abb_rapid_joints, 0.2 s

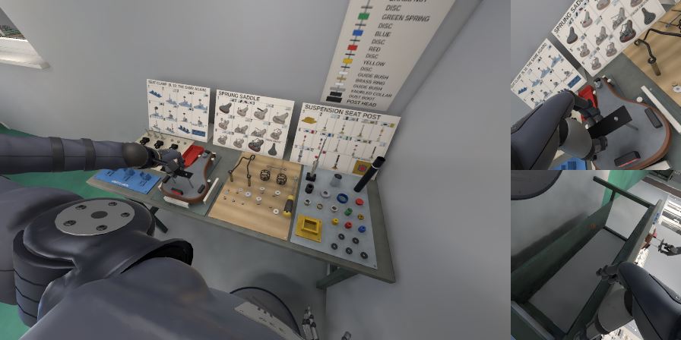R joints -50 12 -5 100 125 -31 135, 229 -164 702, 95 -2 -30, -5 98 -22, 96, tips 15 -12 123, 21 106 124, 4 106 125, -13 107 122, -28 104 102. L joints 54 114 -90 123 35 -30 65, 334 540 932, 1 10 -99, -95 -29 -4, 24, tips 15 -26 124, 24 -64 126, 6 -66 125, -10 -42 56, -22 -42 51. Torso joints 738. Head 32 49. Camera 117 41 1447, 56 35 -75, 52 -85 0
T_ROB_R: MoveAbsJ [-50.2,12.0,-5.1,99.9,125.1,-31.0,134.9], vmax, fine, tool0;
T_ROB_R: g_MoveTo 96.0;
T_ROB_R: Set_thumb [15.0,-12.1,123.1];
T_ROB_R: Set_index [21.1,105.7,124.2];
T_ROB_R: Set_middle [4.0,106.3,125.3];
T_ROB_R: Set_ring [-12.5,106.7,121.6];
T_ROB_R: Set_little [-28.1,104.4,102.2];
T_ROB_L: MoveAbsJ [53.6,113.5,-89.7,123.2,34.5,-29.8,65.1], vmax, fine, tool0;
T_ROB_L: g_MoveTo 23.6;
T_ROB_L: Set_thumb [14.9,-26.4,124.5];
T_ROB_L: Set_index [24.2,-64.3,125.7];
T_ROB_L: Set_middle [5.8,-65.7,124.9];
T_ROB_L: Set_ring [-10.5,-42.3,56.1];
T_ROB_L: Set_little [-22.0,-41.7,50.7];
Set_torso [737.9];
Set_head [31.6,48.7];

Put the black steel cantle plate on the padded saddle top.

T_ROB_R: Set_thumb [14.9,-12.0,123.1];
T_ROB_R: Set_ring [-12.6,106.7,121.6];
T_ROB_L: MoveAbsJ [54.3,112.7,-91.3,122.6,32.6,-29.7,66.5], vmax, fine, tool0;
T_ROB_L: g_MoveTo 8.9;
T_ROB_L: Set_thumb [16.0,-38.5,121.6];
T_ROB_L: Set_index [23.1,-57.7,123.8];
T_ROB_L: Set_middle [5.6,-60.8,123.3];
T_ROB_L: Set_ring [-10.2,-42.2,56.4];
T_ROB_L: Set_little [-21.6,-41.7,50.5];
